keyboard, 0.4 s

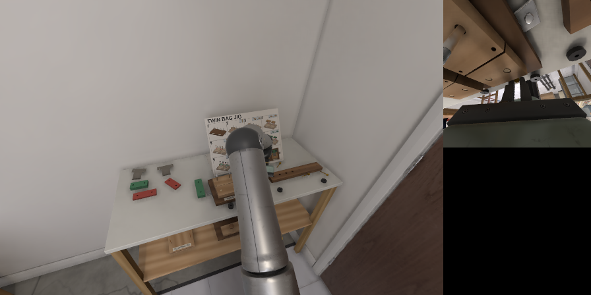R 168 645 543, -11 83 -55, 98 0 -19, 11. Base. Camera 679, 0 59 81, 100 0 0

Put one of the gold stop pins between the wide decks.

> a3 r16 i1 q1 x11
